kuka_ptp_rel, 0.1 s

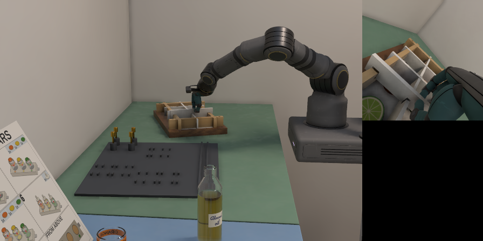R joints -46 58 -68 107 25 23 54, 520 -169 905, 12 -12 -99, 31 -94 15, 0, tips 16 30 90, 16 45 92, 5 38 54. Torso joints 551. Base. Camera 368 1724 1370, 11 -96 -25, -99 -11 -1

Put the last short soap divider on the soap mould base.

PTP_REL {A1 0.28, A2 -0.45, A3 0.31, A4 -0.02, A5 0.08, A6 0.07, A7 -0.26}
GRIP(0.4)
